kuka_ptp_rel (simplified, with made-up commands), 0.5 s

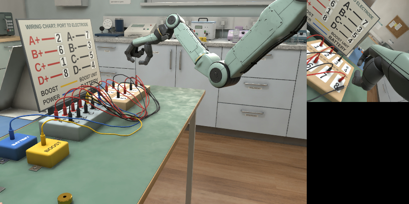R joints 34 36 92 29 -82 -33, 726 -292 870, 28 -3 -96, 96 11 27, 7, tips 22 37 128, 25 75 130, 8 53 84, -13 49 74. Torso joints 463. Base. Camera 236 881 1084, 31 -90 -30, -94 -33 1

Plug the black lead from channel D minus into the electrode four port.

PTP_REL {A1 1.86, A2 -2.96, A3 1.69, A4 8.22, A5 -0.11, A6 -34.23}
GRIP(10.9)
SET_thumb({thumb_x -0.5, thumb_y 2.7, thumb_z -0.4})
SET_index({index_x -1.0, index_y -1.1, index_z 0.0})
SET_middle({middle_x -1.0, middle_y -0.1, middle_z 1.0})
SET_ring({ring_x 0.4, ring_y -1.0, ring_z 5.3})
